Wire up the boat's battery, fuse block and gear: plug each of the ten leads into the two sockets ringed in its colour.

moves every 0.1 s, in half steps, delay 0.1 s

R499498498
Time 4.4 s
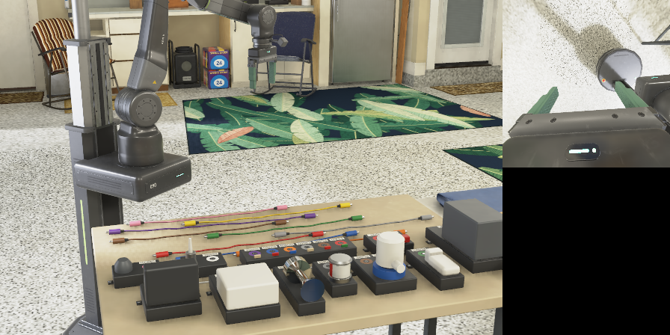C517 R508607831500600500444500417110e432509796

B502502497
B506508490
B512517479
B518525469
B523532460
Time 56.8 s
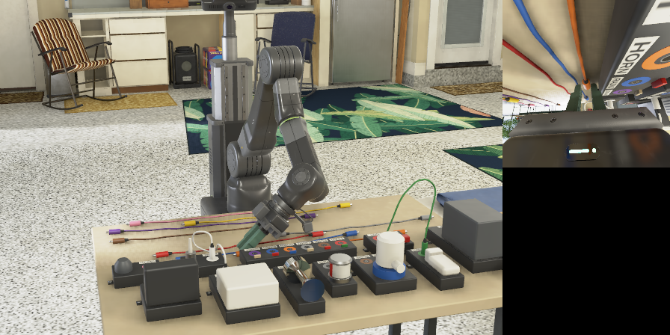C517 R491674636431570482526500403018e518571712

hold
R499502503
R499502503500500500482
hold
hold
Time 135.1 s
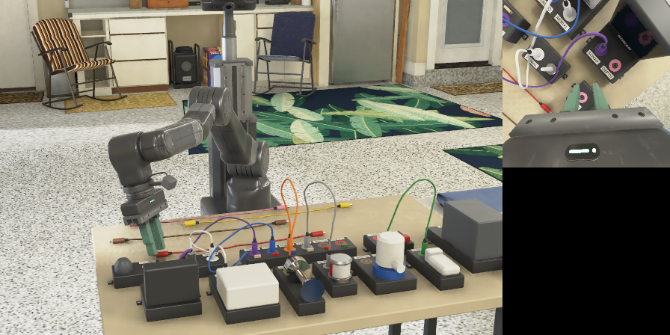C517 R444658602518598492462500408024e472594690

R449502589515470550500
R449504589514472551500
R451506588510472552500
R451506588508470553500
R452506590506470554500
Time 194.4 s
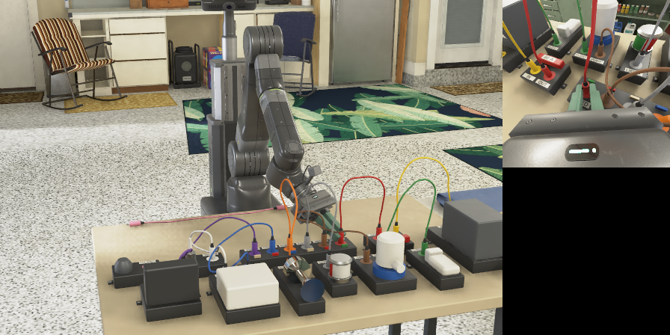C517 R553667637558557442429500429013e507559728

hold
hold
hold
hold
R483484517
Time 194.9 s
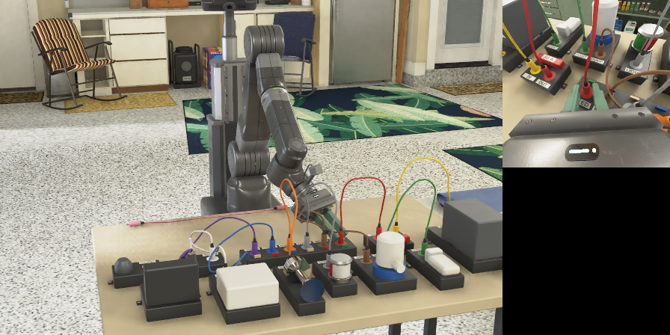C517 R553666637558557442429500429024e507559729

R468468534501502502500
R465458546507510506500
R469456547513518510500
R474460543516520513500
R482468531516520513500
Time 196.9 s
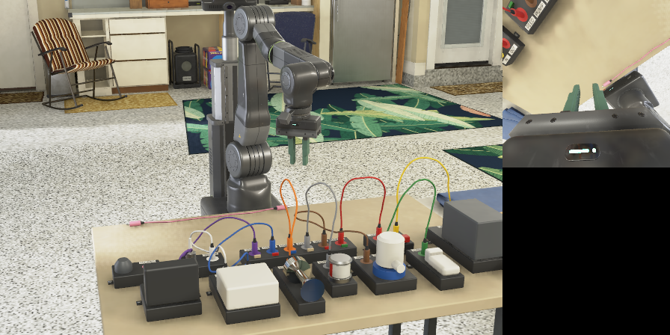C517 R529635690508598516410500544024e500548765

R483546560538546476500
R485550553535546473500
R484554552531546470500
R485556549531546469500
R486556546527546466500
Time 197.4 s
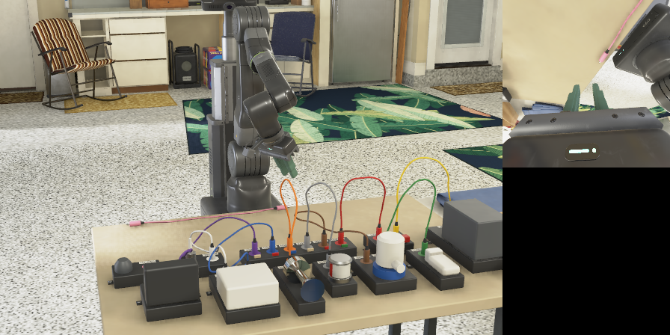C517 R525648704540585534435501576024e499548763

R485556545523544465500
R486552542517540467500
R488550535512536470500
R492550524508526477500
R495546515506516487500
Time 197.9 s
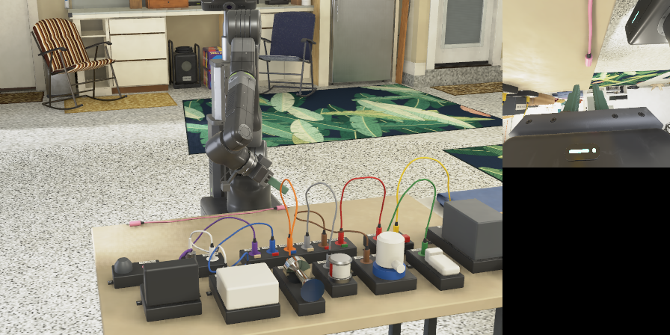C517 R521663715576561525469500595024e494550753

R498528507502508495500
hold
hold
hold
hold
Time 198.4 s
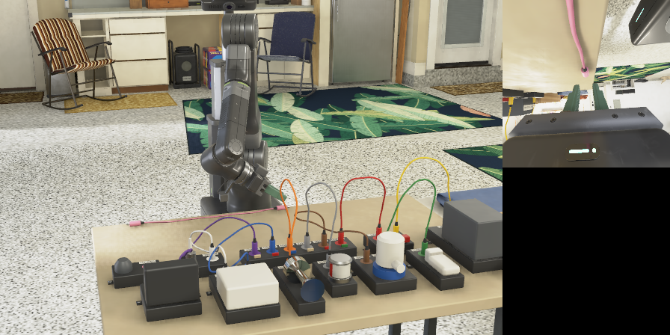C517 R521668716579557521474500597024e491552745

hold
hold
hold
R500502500
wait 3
R501516502500498500500
R499532503
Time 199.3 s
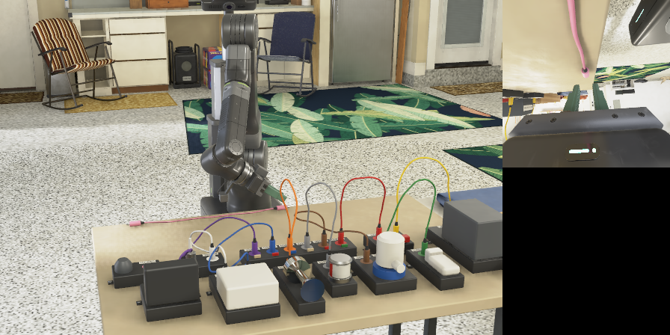C517 R521668716579557522474500596024e491552744

R498534501
R500524500
R500512500
hold
hold
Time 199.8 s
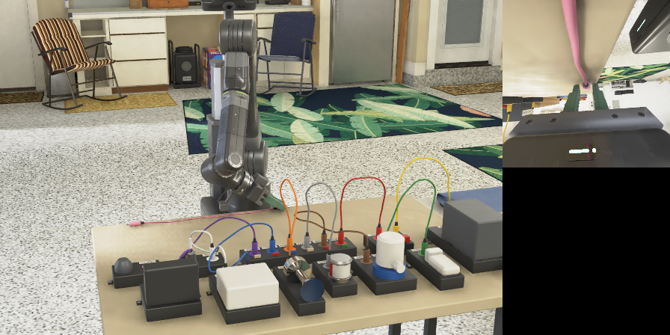C517 R521675716579557522473500596024e490555736

R501500502498500501476
hold
R501498502500500500500
hold
hold
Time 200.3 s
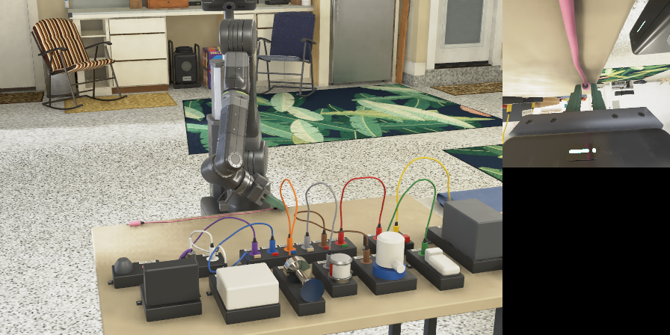C517 R521675716579557522473500596013e490555736

hold
hold
hold
R500472500499500503500
R499444498498500507500
R491422488496500517500
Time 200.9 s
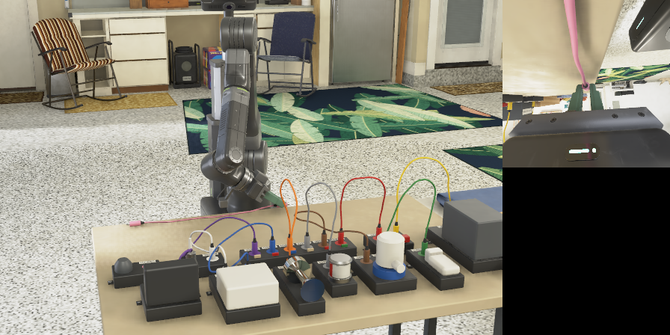C517 R520671715578559522473500596013e490554739

R478414472492500524500
R460418449490500530500
R445430427492500533500
R437442411491500536500
R433452408491500536500
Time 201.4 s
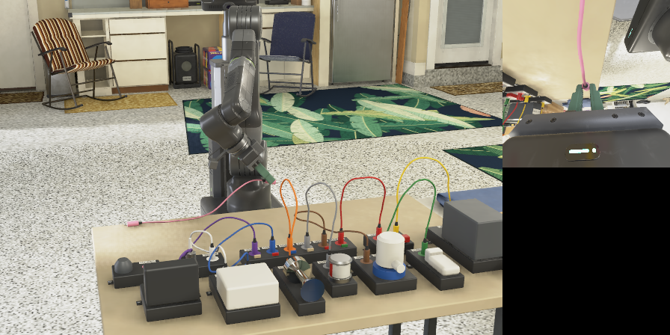C517 R510650702560579517473500596013e494548764

R431460407490500534500
R429466403488500535500
R427474402489502537500
R427482402489502537500
R426490400489500537500
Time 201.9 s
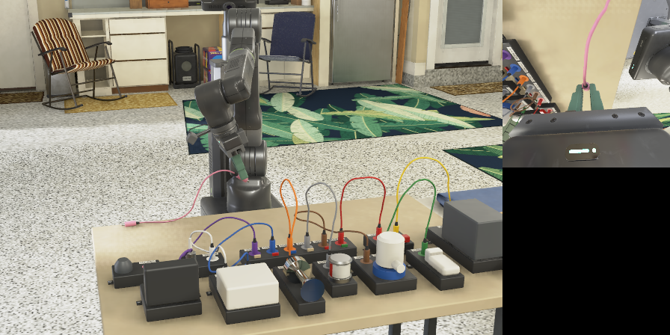C517 R491640676530595508474500597013e494549756

R425496398491500538500
R425506398491500538500
R426516400489498537500
R425524403489498537500
R425530403489500537500
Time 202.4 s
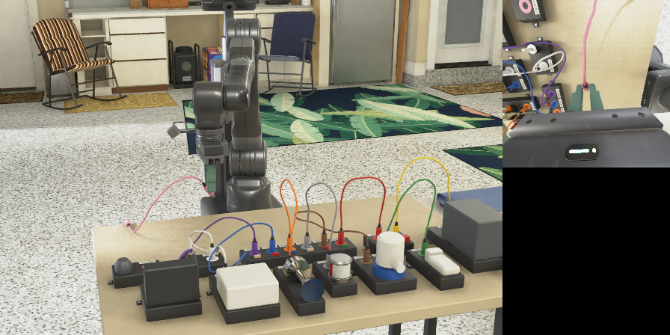C517 R470640648496600499474500596013e493554737

R428538404489500537500
R430542405489500539500
R431546407489498539500
R432548409491498536500
R435548418490500534500
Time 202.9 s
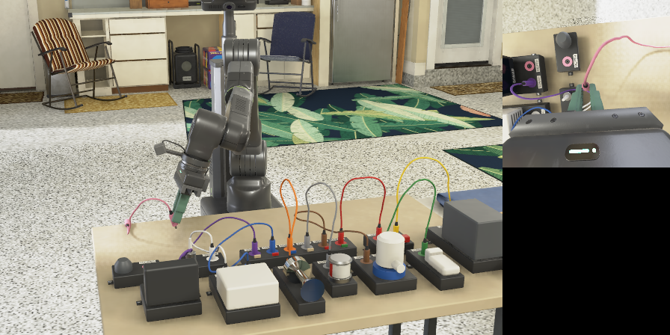C517 R451650621463592490474500597013e492566715

R443550428490498530500
R461550451494498522500
R479548474496498512500
R492532490
R497512499501500502500
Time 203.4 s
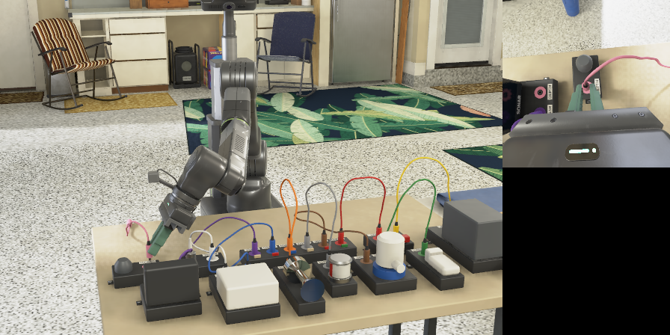C517 R440662607445582485474501596013e491579699

hold
hold
hold
hold
hold
R501498504
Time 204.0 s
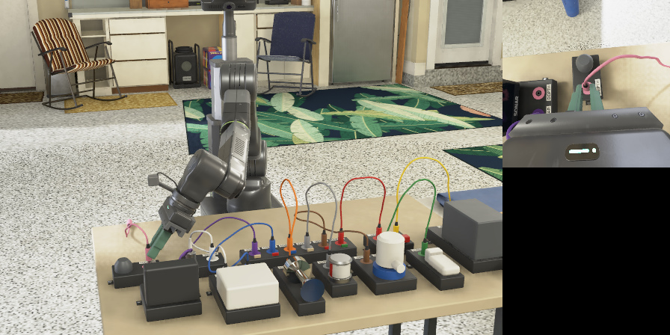C517 R440663606445582485474500597013e490580698

hold
hold
R501498504
hold
hold
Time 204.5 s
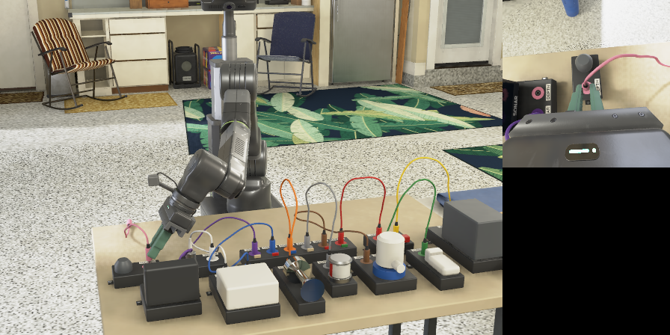C517 R440663607445582485474500597013e490580698

R499500503
R498504501
R499510503
R501514502
R501518502
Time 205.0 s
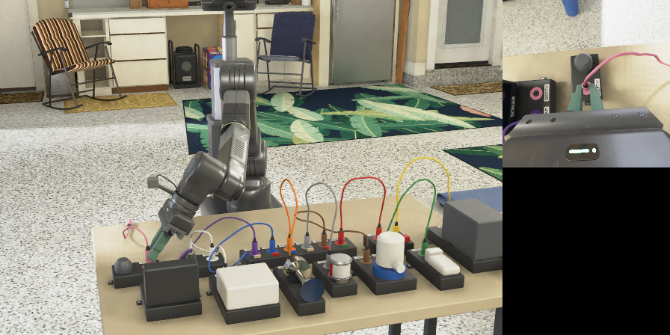C517 R439665607445582485474500597013e490580698

R501520502
R501526504
R501530504
R501530504
hold
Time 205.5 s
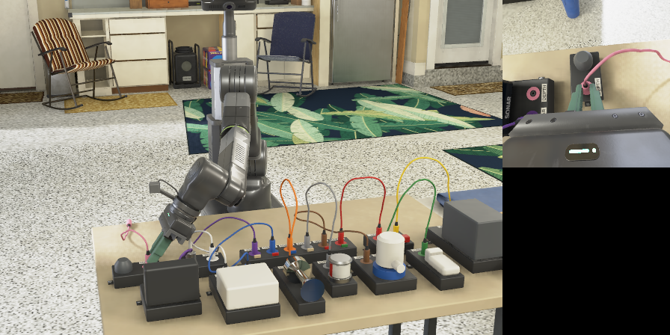C517 R439667607443581484474501597013e490581697

hold
R501510504
R501498504503500497511
R501496504
hold
R501496504499500498500
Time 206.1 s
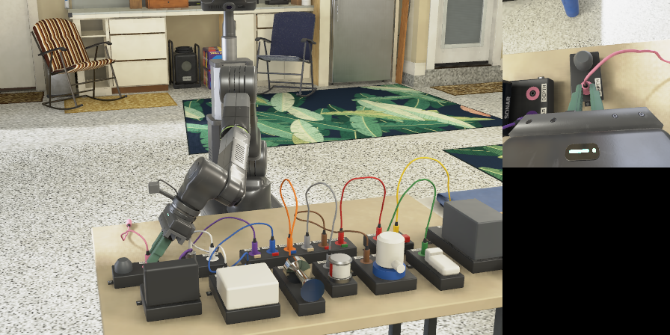C517 R439667607444582485474500597019e490581697

hold
hold
hold
R516476507500496496500
R528454517503490490500
R521452543507478480500
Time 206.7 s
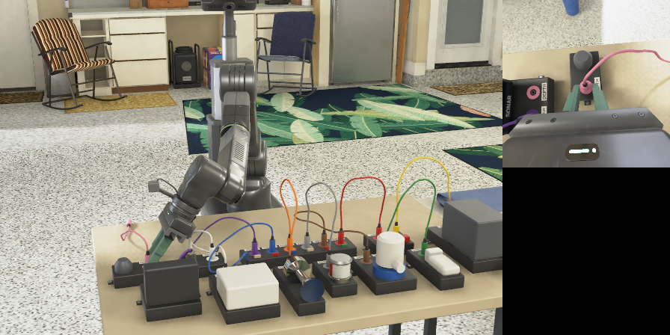C517 R440666607446583484473500596024e490580698

R503466568513466469500
R484478584518458463500
R474490592522454463500
R470498593526454464500
R469502594531454464500
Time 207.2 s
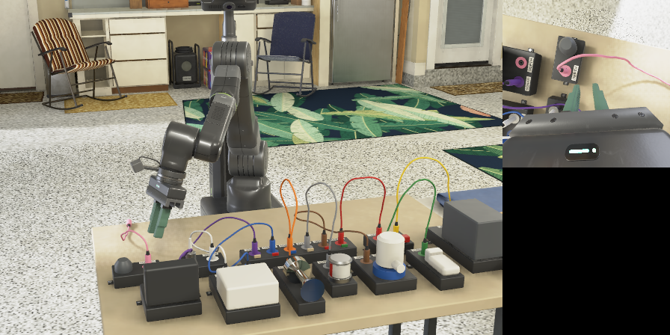C517 R440657625476596484443500582024e484567715

R466504593534454467500
R462506595536454471500
R463508596539454474500
R462508595541454477500
R462508595543454483500
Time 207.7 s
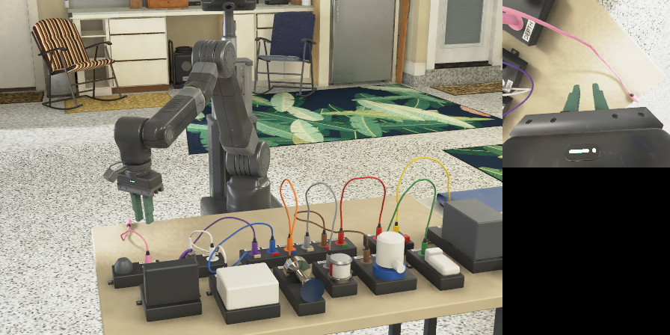C517 R430659650507599512413500550024e472568717

R460510595544454487500
R460512595548454490500
R460512593547454494500
R464514588544458498500
R466516578539462500500
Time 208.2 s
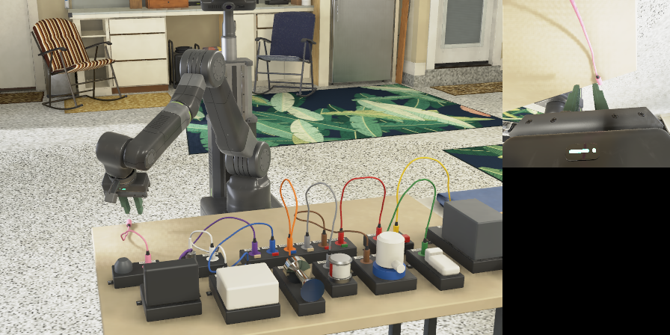C517 R419662675504585553400500508024e466573712

R475526557529470503500
R484532536519482503500
R494520517510492503500
R498506507
hold
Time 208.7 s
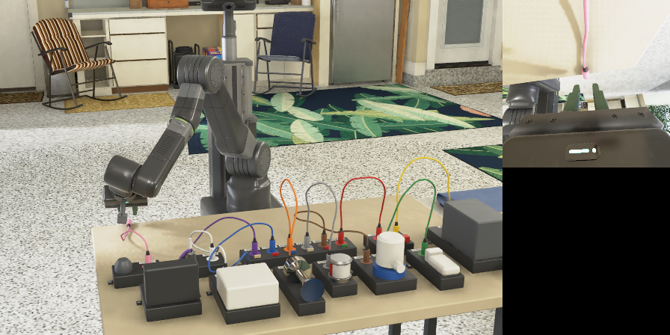C517 R413668688490570570401500486024e464576709

hold
hold
R501518502500498500500
R501534502497498499500
R501532502
R501522502
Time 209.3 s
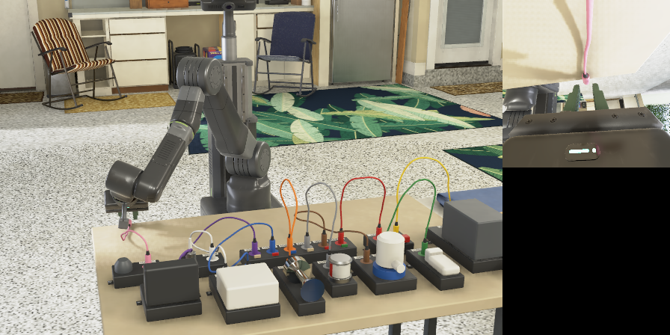C517 R413672688489570570401500484024e464577707

R501512502
hold
hold
R501498502500500500476
hold
hold
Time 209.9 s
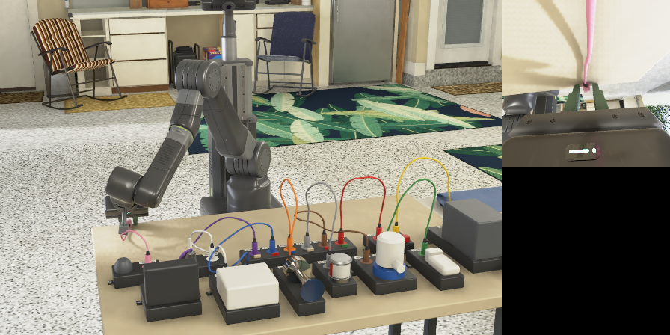C517 R413676688489571570401500484024e463579706

hold
hold
hold
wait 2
R503472497496498500500
R506446487491496499500
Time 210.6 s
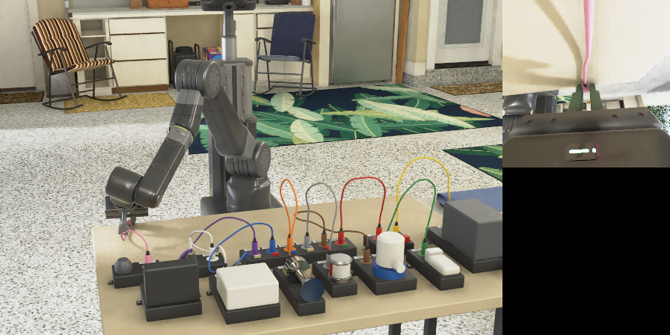C517 R413675688489571570401500484012e463579706

R512434459480492497500
R518436426467486494500
R525440406460484490500
R526444397457482489500
R527450390456482487500
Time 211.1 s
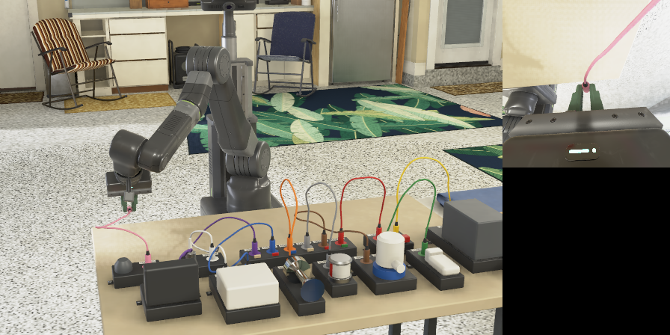C517 R417658670487587547404500473012e470571713

R529454388455482485500
R528460386457482485500
R530464385458482482500
R529472383458482480500
R529476383458484480500
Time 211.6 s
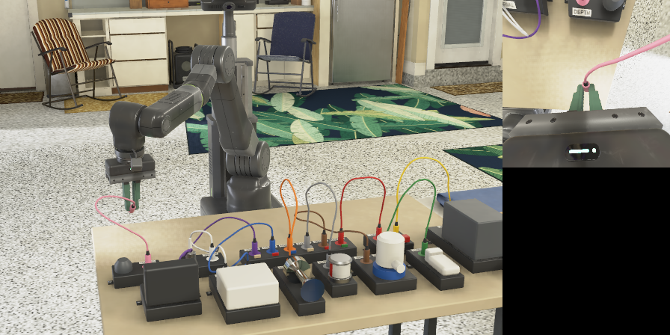C517 R425647638497600508410501457004e473570713

R530482381459484478500
R530488381461482477500
R530498381460482475500
R533506383460482475500
R537520386461482472500
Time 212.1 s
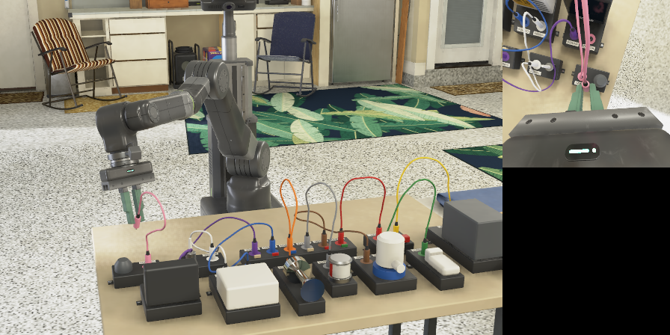C517 R434644605520594472418500442013e469579703

R540536394463484472500
R540556415467484472500
R540568437471486475500
R531566460479490480500
R523554478489494487500
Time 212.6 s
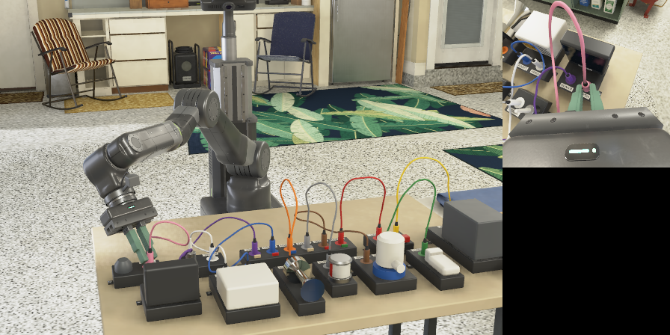C517 R444657581546574452428500430013e463596691

R513530490
R506510500
hold
hold
hold
R499506503501500502500
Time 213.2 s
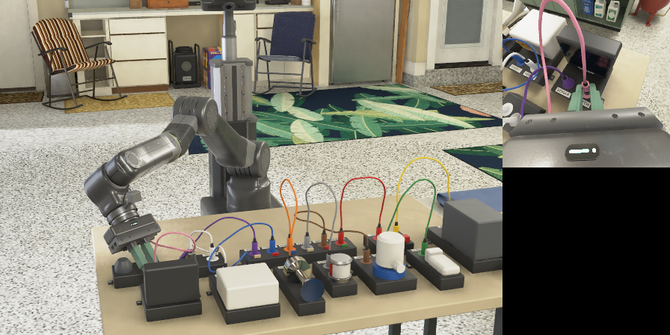C517 R447663579550571451429500429013e462600689

R500514504501500504500
R501516504
R503514501
hold
hold
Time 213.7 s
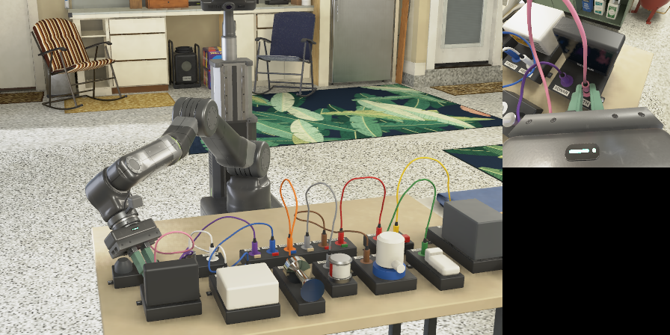C517 R447666579549572451430500429013e462601688

R501508502
R501510502
hold
hold
R503508501
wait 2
R501514502
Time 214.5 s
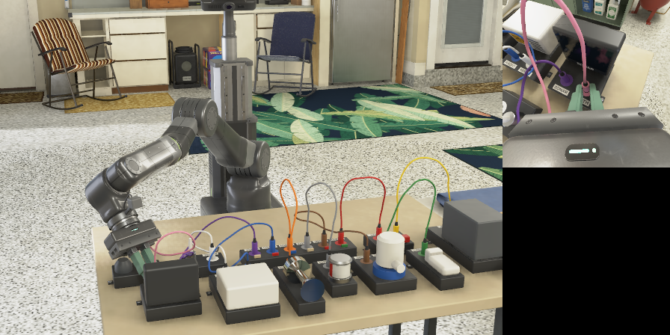C517 R446666579549572451430500429013e462601688

R501522502
R499528503
R501532502
R501528502
hold
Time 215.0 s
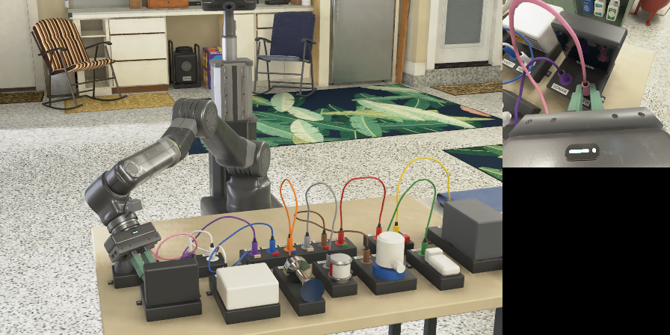C517 R447668579550571450430499429013e461602688

hold
R501512502
R499500503505500502511
R499498503
hold
hold
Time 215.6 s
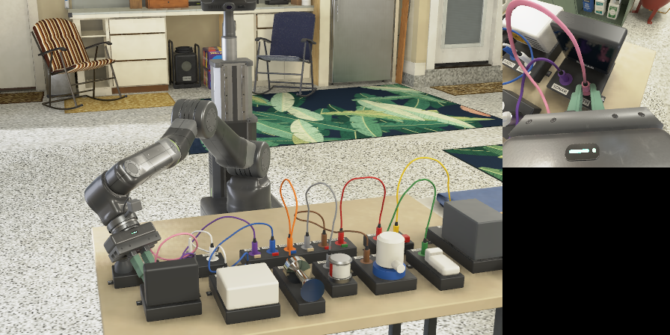C517 R446668579550572451430500429023e461602688

hold
hold
R503496503
hold
hold
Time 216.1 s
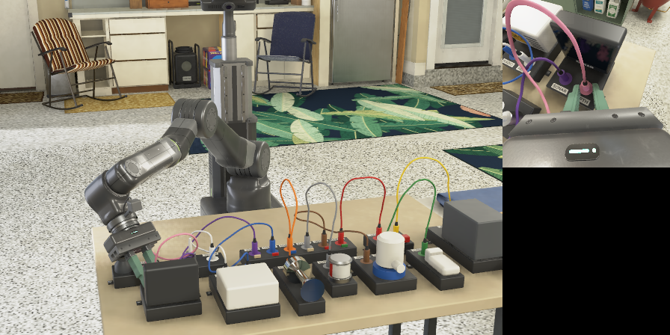C517 R446668579549572451430500429024e462602688

R489480515
R474458527
R461440541
R456432547
R452420553503500503500
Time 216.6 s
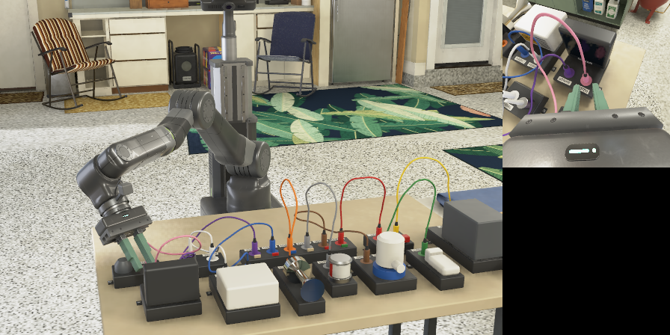C517 R440658586549572451429500429024e460597692

R448416559507500508500
R452412564512500515500
R457412566518500519516
R470414572521500522500
R482422578521500522500
